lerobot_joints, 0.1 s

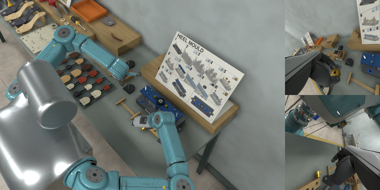R joints 70 39 -69 106 96 -63 -77, 443 -60 121, 33 23 -92, -58 81 -1, 33, tips 15 14 125, 16 81 125, 6 44 74. L joints 113 24 -102 106 78 -109 137, 490 155 228, 0 0 -100, -50 -87 0, 21, tips 16 -28 124, 25 -65 125, 7 -64 125. Torso joints 290. Base. Camera 10 -560 1176, 41 48 -78, 75 -66 -1
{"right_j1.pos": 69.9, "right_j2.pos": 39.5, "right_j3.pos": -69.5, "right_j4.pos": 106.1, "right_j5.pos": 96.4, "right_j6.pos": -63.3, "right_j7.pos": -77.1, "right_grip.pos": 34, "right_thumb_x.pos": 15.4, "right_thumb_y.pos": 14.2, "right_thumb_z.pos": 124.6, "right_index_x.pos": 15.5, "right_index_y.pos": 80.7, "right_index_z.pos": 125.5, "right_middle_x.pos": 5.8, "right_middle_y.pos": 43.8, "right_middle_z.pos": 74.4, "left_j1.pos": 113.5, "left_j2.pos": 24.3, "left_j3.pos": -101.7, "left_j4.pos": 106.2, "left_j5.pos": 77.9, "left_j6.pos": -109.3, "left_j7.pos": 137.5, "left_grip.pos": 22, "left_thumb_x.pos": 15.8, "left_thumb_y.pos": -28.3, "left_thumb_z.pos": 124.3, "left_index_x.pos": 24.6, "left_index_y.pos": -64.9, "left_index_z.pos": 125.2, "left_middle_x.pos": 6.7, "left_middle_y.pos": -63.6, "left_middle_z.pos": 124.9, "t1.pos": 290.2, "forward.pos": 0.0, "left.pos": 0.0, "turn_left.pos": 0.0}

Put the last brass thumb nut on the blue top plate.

{"right_j1.pos": 65.1, "right_j2.pos": 42.6, "right_j3.pos": -70.9, "right_j4.pos": 115.5, "right_j5.pos": 75.7, "right_j6.pos": -50.1, "right_j7.pos": -58.4, "right_grip.pos": 31, "right_thumb_x.pos": 15.5, "right_thumb_y.pos": 15.9, "right_thumb_z.pos": 124.7, "right_index_x.pos": 15.6, "right_index_y.pos": 77.4, "right_index_z.pos": 125.3, "right_middle_x.pos": 6.6, "right_middle_y.pos": 43.5, "right_middle_z.pos": 75.1, "left_j1.pos": 113.5, "left_j2.pos": 24.3, "left_j3.pos": -101.7, "left_j4.pos": 106.2, "left_j5.pos": 77.9, "left_j6.pos": -109.4, "left_j7.pos": 137.5, "left_grip.pos": 7, "left_thumb_x.pos": 17.7, "left_thumb_y.pos": -42.2, "left_thumb_z.pos": 120.2, "left_index_x.pos": 23.1, "left_index_y.pos": -56.4, "left_index_z.pos": 122.6, "left_middle_x.pos": 6.5, "left_middle_y.pos": -58.6, "left_middle_z.pos": 122.9, "t1.pos": 290.3, "forward.pos": 0.0, "left.pos": 0.0, "turn_left.pos": 0.0}
